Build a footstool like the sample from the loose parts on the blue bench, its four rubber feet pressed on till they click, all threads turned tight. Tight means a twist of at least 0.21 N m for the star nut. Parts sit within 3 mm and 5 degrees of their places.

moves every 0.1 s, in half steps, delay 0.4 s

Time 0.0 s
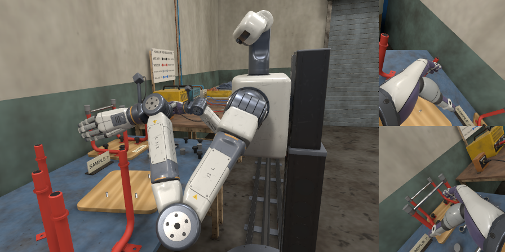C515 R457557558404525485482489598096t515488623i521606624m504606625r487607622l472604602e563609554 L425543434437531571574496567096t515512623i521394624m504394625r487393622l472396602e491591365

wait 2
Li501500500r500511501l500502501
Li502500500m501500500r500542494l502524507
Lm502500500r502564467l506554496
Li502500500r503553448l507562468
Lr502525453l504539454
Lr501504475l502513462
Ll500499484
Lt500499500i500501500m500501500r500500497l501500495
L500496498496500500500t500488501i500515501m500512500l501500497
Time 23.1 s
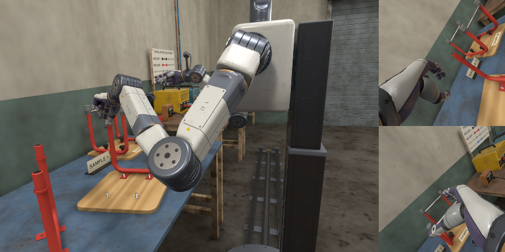C515 R457515558404525485482489598096t515488623i521606624m504606625r487607622l472604602e561570554 L420545458452585520546544423038t515480624i524427625m506427625r490459566l479461559e491552366

R500476500e510468497 L500476500e504468500
Re506484499
L500498500
hold
hold
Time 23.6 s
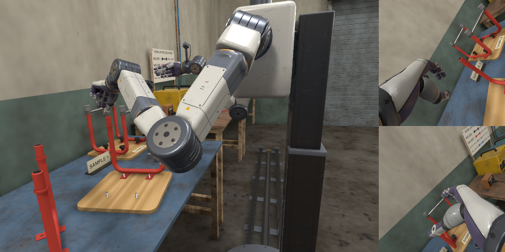C515 R457505558404525485482489598096t515488623i521606624m504606625r487607622l472604602e562559554 L420535458452585520546544423038t515480624i524427625m506427625r490459566l479461559e491541366

hold
L500490498502496498500
L498484496503490494500
R500498500 L495488488507482493500
L492498477509474491500
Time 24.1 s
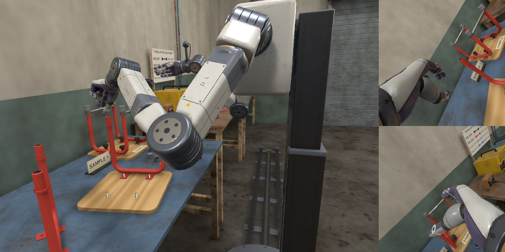C515 R457505558404525485482489598096t515488623i521606624m504606625r487607622l472604602e563557554 L420534458452585520546544423038t515480624i524427625m506427625r490459566l479461559e492539366

L489520461511466491500
L487542447511462491500
L483562438511462491500
L480572434509462493500
L478580430509462491500
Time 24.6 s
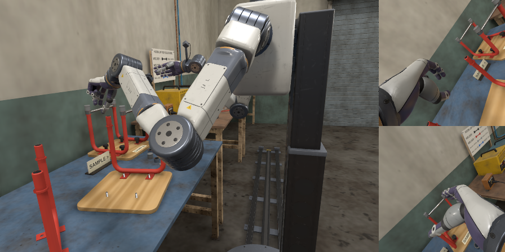C515 R457505558404525485482489598096t515488623i521606624m504606625r487607622l472604602e563557554 L419533454454587518559545433038t515480624i524427625m506426625r490459566l479461559e492541368

L478584428509462489500
L478582428509462489500
L478582426507462487500
L478578428507464485500
L478574430508466483500
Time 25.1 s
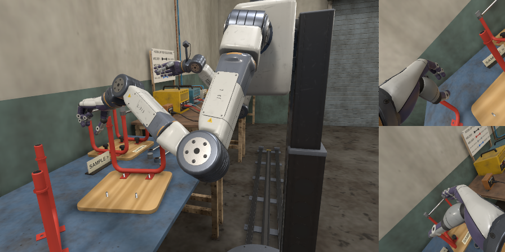C515 R457505558404525485482489598096t515488623i521606624m504606625r487607622l472604602e563557554 L414552436457590511582543463038t515480624i524427625m506426625r490459566l479461559e509551368

L478570430508466481500
L480570430506464480500
L482568430506464480500
L484564432506466480500
L482562434504466480500
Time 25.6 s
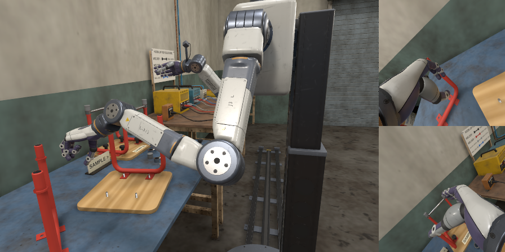C515 R457505558404525485482489598096t515488623i521606624m504606625r487607622l472604602e563557554 L409570419467594506594534491038t515480624i524427625m506426625r490459566l479461559e516555371

L483562436502464480500
L483560436502464480500
L485558438502464480500
L487554445500466482500
L490548455497470484500
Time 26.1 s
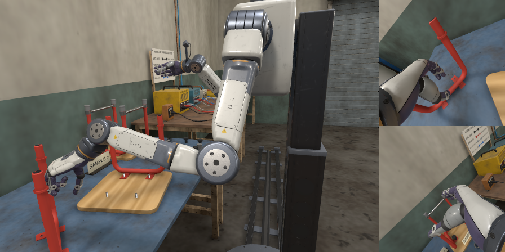C515 R457505558404525485482489598096t515488623i521606624m504606625r487607622l472604602e563557554 L405587401483598503596516522038t515480624i524427625m506426625r490459566l479461559e515558377

L493534469497476490500
L495520484499484494500
hold
L500500498498498500500
hold
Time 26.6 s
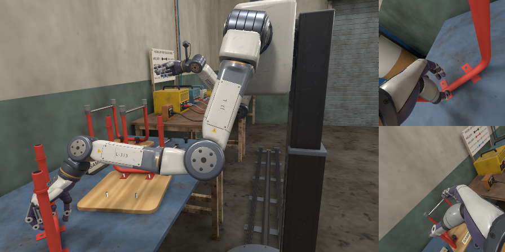C515 R457505558404525485482489598096t515488623i521606624m504606625r487607622l472604602e563557554 L402601388498600501587501549038t515480624i524427625m506426625r490459566l479461559e508558384

hold
hold
L500510498
L503522494
L507536489
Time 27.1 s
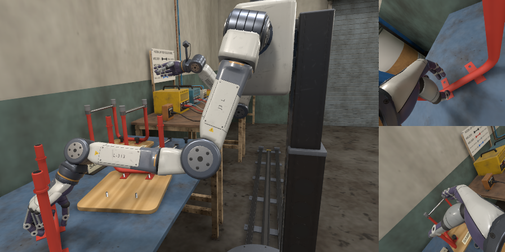C515 R457505558404525485482489598096t515488623i521606624m504606625r487607622l472604602e563557554 L402603386500600500584500554038t515480624i524427625m506426625r490459566l479461559e506557385

L507544487
L507544487
L507540489
L507532491
L507528493
L505522494500500498500
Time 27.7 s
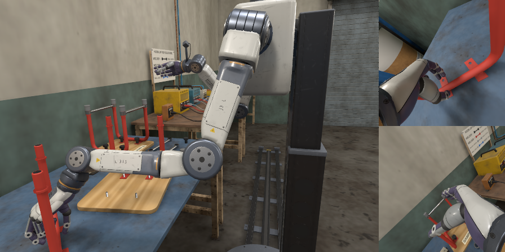C515 R457505558404525485482489598096t515488623i521606624m504606625r487607622l472604602e563557554 L403609384500600500584500553038t515480624i524427625m506426625r490459566l479461559e507558385

L502514496
L500506498
hold
Lt500495500i500504500m500504500
hold
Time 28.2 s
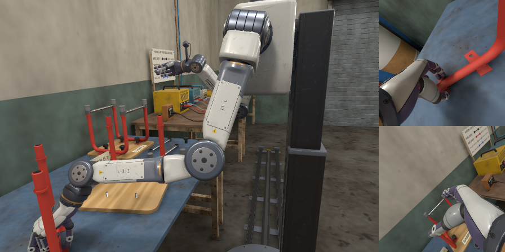C515 R457505558404525485482489598096t515488623i521606624m504606625r487607622l472604602e563557554 L405617382500600500584500554038t515480624i524427625m506426625r490459566l479461559e508558386

Lt500495500m500504500
Lt500496500i500504500m500504500
Lt500496500m500504500
Lt500495500i500503500m500504500
Lt500495500i500504501m500504501
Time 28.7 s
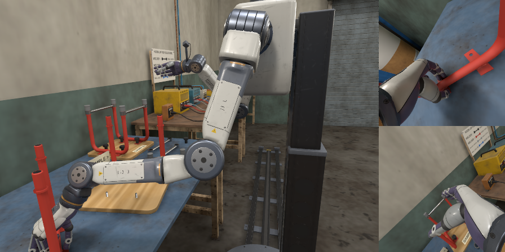C515 R457505558404525485482489598096t515488623i521606624m504606625r487607622l472604602e563557554 L405618382500600500584500553031t515476624i524430625m506430625r490459566l479461559e508558386

Lt500494500m500504501
Lt500494500i500504500m500505500
Lt500499500i500507500m500506500
Lm500501499
Lt500493498i499502499m500503498
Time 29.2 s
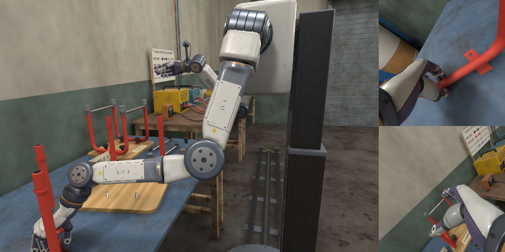C515 R457505558404525485482489598096t515488623i521606624m504606625r487607622l472604602e563557554 L405618382501600500585499553022t515473625i524435626m506436626r490459566l479461559e508558385

Lt501483496i499505498m500506497r500500498l500499499
Lt502475492i498508496m500510496r500500497l501500497
Lt502474491i498511496m499511495
Li498512496m499512495r500500497l501500497
Lr500500497
L500502500l500500498
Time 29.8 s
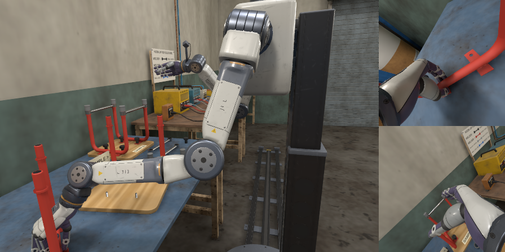C515 R457505558404525485482489598096t515488623i521606624m504606625r487607622l472604602e563557554 L405618382500600500584500554017t515470625i524438626m506438625r490459565l479461559e508558385

L500496500r500500497l500500498
L500486500502500502500
L500472500r500499497l500499498
L498454500e501496484
L498446500
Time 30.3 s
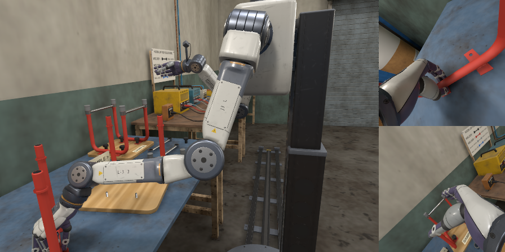C515 R457505558404525485482489598096t515488623i521606624m504606625r487607622l472604602e563557554 L405618382501600500585499553016t515469625i524438626m506438625r490460561l479461555e508558385

L498452500t503476491r499499499l500499499
L500466500
hold
L500492500r500499499l500499499
hold
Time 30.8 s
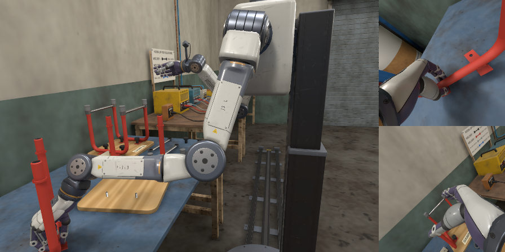C515 R457505558404525485482489598096t515488623i521606624m504606625r487607622l472604602e563557554 L405611382500600500585500553016t515469625i524438626m506438625r490459557l479460552e508558383

hold
hold
L500494502504502502500
L500494502504506502500
L502492502502512502500
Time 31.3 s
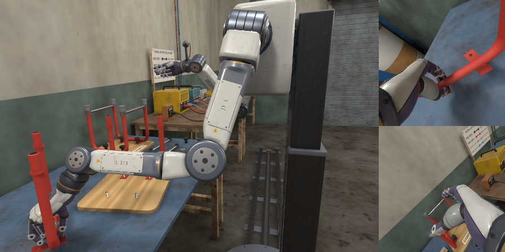C515 R457505558404525485482489598096t515488623i521606624m504606625r487607622l472604602e563557554 L405607382500600500585500553016t515469625i524438626m506438625r490458556l478458551e508558382

L504490504502518502500
L503490510502524500500
L503490514502530500500
L504490520502534500500
L506490523502534502500
L508492527502534502500
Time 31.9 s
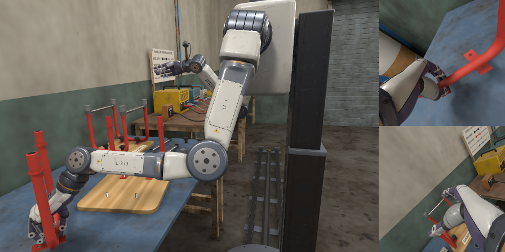C515 R457505558404525485482489598096t515488623i521606624m504606625r487607622l472604602e563557554 L405606382500600501589500545016t515469625i524438626m506438625r490458556l478458551e510557379

L508492527502534500500
L506492529504536500500
L505494531504536500500
L507494531502534500500
L507492531502534500500
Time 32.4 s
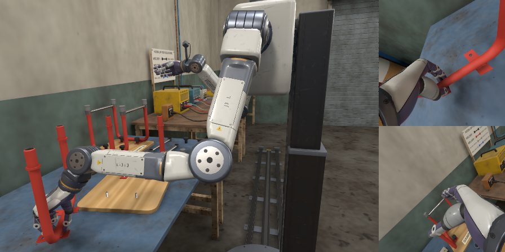C515 R457505558404525485482489598096t515488623i521606624m504606625r487607622l472604602e563557554 L406605387500600501598500520016t515469625i524438626m506438625r490458556l478458551e511555374

L509492533502534500500
L507494533504534500500
L507494533504534500500
L507494531502536500500
L509494533502536500500
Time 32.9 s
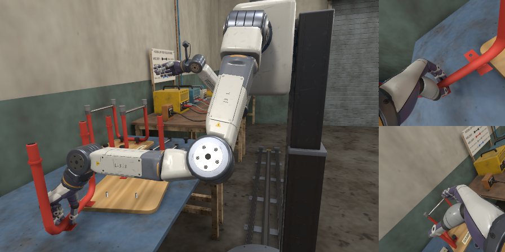C515 R457505558404525485482489598096t515488623i521606624m504606625r487607622l472604602e563557554 L407604395501600501599499490016t515469625i524438626m506438625r490458556l478458551e510552368

L509494533502534500500
L509492535504534498500
L507494533502534498500
L507494533502534498500
L509494533502536498500
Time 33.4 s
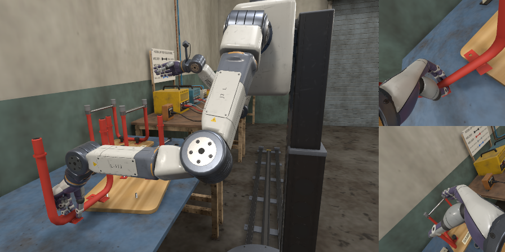C515 R457505558404525485482489598096t515488623i521606624m504606625r487607622l472604602e563557554 L409604404501600500590500457016t515469625i524438626m506438625r490458556l478458551e507548364

L509492535502536498500
L509492533502534500500
L509494533502534500500
L509494533502536498500
L509494535502536498500
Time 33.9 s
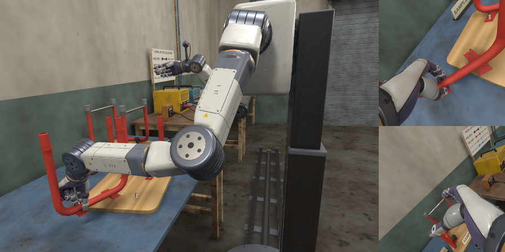C515 R457505558404525485482489598096t515488623i521606624m504606625r487607622l472604602e563557554 L411603412501600500575499434016t515469625i524438626m506438625r490458556l478458551e503546364

L509494535502534498500
L509494535502534498500
L509492533502534498500
L509494533500534498500
L509494533500534498500
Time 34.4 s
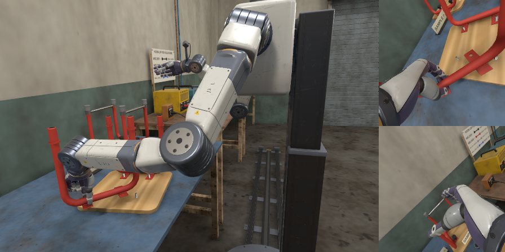C515 R457505558404525485482489598096t515488623i521606624m504606625r487607622l472604602e563557554 L413603421501600500548500412016t515469625i524438626m506438625r490458556l478458551e496544368

L509496533500536498500
L507496531500536498500
L507500531500534498500i498513495
L508500527500530498500
L506504521500526496500
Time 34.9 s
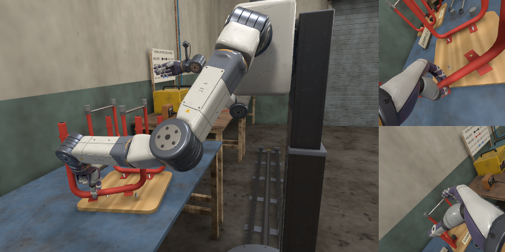C515 R457505558404525485482489598096t515488623i521606624m504606625r487607622l472604602e563557554 L415602429501600500523500403016t515469625i524438626m506438625r490458556l478458551e491544373

L505504514500522496500
L503504506500516496500
L502502502500510498500
hold
L500498500
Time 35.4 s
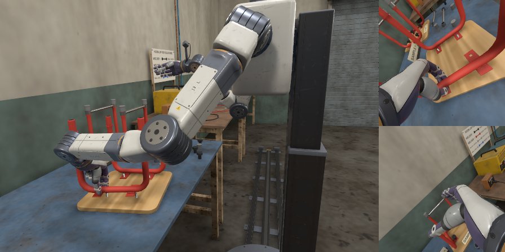C515 R457505558404525485482489598096t515488623i521606624m504606625r487607622l472604602e563557554 L417603436501600499494500400016t515470625i524439625m506438625r490458556l478458551e485543380

L500496500498500498500
hold
hold
L500500500
L500504500
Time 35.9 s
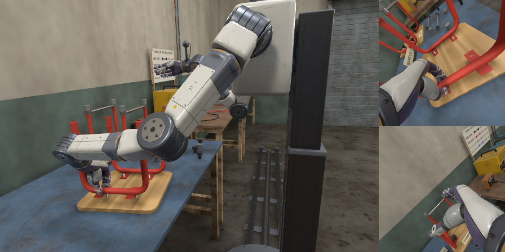C515 R457505558404525485482489598096t515488623i521606624m504606625r487607622l472604602e563557554 L418605436502600500486500401016t515470625i524439625m506438625r490458556l478458551e483542382

L502510500500498498500
L502514500
L502514500
L502512500
L500508502
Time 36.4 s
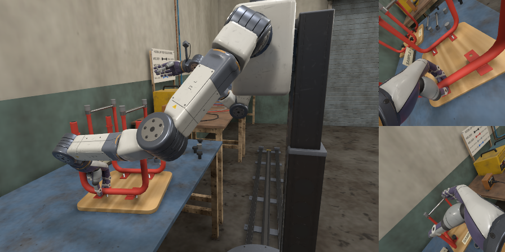C515 R457505558404525485482489598096t515488623i521606624m504606625r487607622l472604602e563557554 L417606436502600499486499401016t515470625i524439625m506439625r490458556l478458551e483542383

hold
L500498500
hold
hold
hold
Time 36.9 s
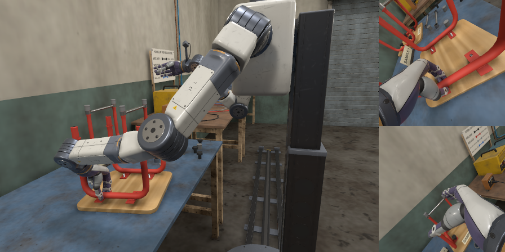C515 R457505558404525485482489598096t515488623i521606624m504606625r487607622l472604602e563557554 L418610436502600499487499401016t515470625i524439625m506438625r490458556l478458551e483543385

L502500502
L502504502
L502508500
L500508500500502500500
L500508500
L502506500
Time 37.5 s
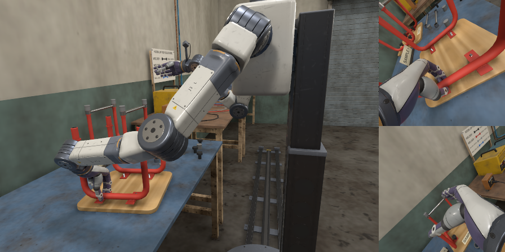C515 R457505558404525485482489598096t515488623i521606624m504606625r487607622l472604602e563557554 L418610437502600499487499401016t515470625i524439625m506439625r490458556l478458551e483543385

L502506500
hold
Lt504475492m499510496
hold
hold
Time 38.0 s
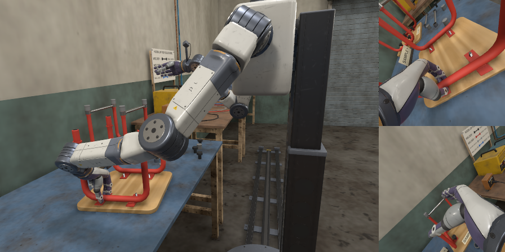C515 R457504558404525485482489598096t515488623i521606624m504606625r487607622l472604602e563557554 L418612436501600500486500401016t515470625i523439625m506439625r490458556l478458551e483543386

L502508502496500500500t502487496i499506498m500505498
Lt500500499i500501500m501500500
Lt500502500i500498500m500497500
L502506500t500503500i500495500m500495500
Lt500506500i500491500m500489500r500501502l500501501
Lt500506499m500488500r500503503l500500503
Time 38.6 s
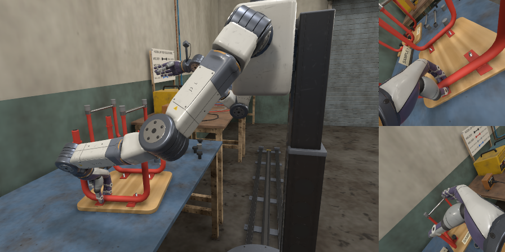C515 R457504558404525485482489598096t515488623i521606624m504606625r487607622l472604602e563557554 L418612437500600500486500401017t515471625i523439625m506440625r490458556l478458551e483544386

L502506502t500503499m500487500r500502506l500501503
Li500499500m500486501r500501504l501502506
Lt500499500m500486502r500500503
Lm500486503r500500502l500500503
L504504504m501486503r500500502l500500502
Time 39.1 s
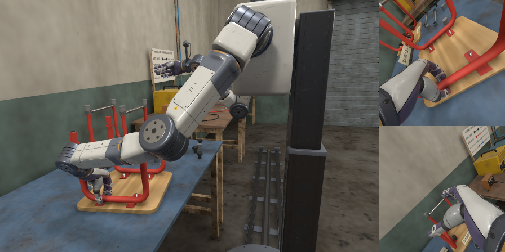C515 R457505558404525485482489598096t515488623i521606624m504606625r487607622l472604602e563557554 L418612436501600500486500401028t515477625i524431626m506437624r490459558l478459552e483544385

L508500503t500499500r500500502
L512490503m501487503r500500502
L516482503m501489503r500500502
L516478501r500500502l501500501
L512480501m500497502
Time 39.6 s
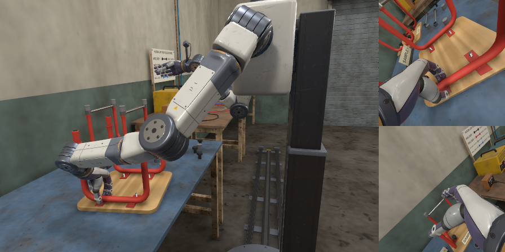C515 R457504558404525485482489598096t515488623i521606624m504606625r487607622l472604602e563557554 L417612436501600499486499401032t515477624i524430626m506432623r490460563l478460558e483543385

L506486497m500507499
Lm499510499
hold
Lm500504499
hold
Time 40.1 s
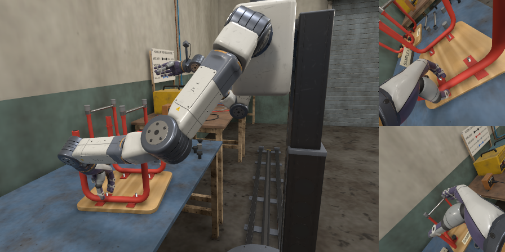C515 R457505558404525485482489598096t515488623i521606624m504606625r487607622l472604602e563557554 L420607436501600499486499401037t515477624i524430626m507419627r490460566l479461560e485544381

L502498502502500500500t500506500i500494500m500494500
L506488505504500502500t500507500i500493500m500493500
L513474507508500505500
L527448516509502507500
L540426526513504509500
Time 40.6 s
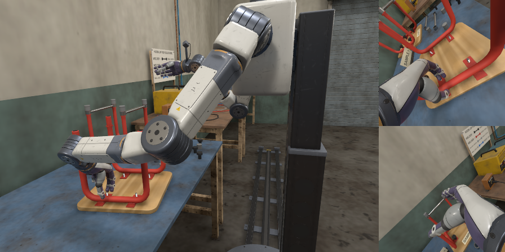C515 R457505558404525485482489598096t515488623i521606624m504606625r487607622l472604602e563557554 L421607436501600499486499401032t515477624i524430626m506429625r490460566l479461560e486544381

L551410535515506509500
L555406537515504509500
L557406541513504509500
L558406543513504511500
L562406544511506511500
